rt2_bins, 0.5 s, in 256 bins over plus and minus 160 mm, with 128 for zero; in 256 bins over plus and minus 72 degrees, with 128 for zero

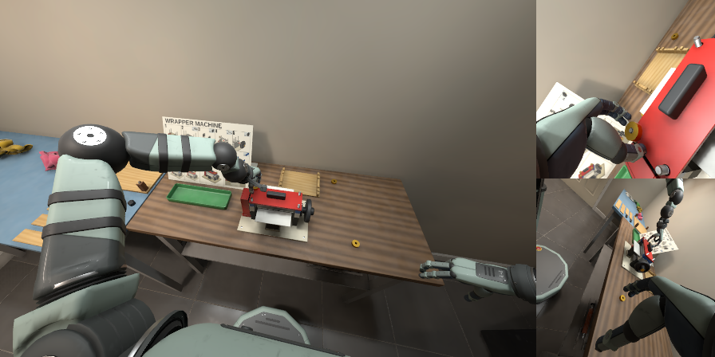R 299 -393 189, 0 0 -100, 42 91 0, 79, tips 13 -7 104, 20 85 106, 5 85 105, -9 34 55. L 544 143 152, -1 0 -100, -99 12 1, 42, tips 13 -12 104, 20 -67 105, 5 -67 105, -8 -34 56. Base. Camera 130 14 685, 65 12 -75, 18 -98 0

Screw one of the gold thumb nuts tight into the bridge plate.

0 128 127 128 128 128 128 4 128 128 128 128 128 128 128 128 128 128 128 128 128 128 128 129 128 176 118 128 128 128 128 128 128 128 128 128 128 128 128 128 128 128
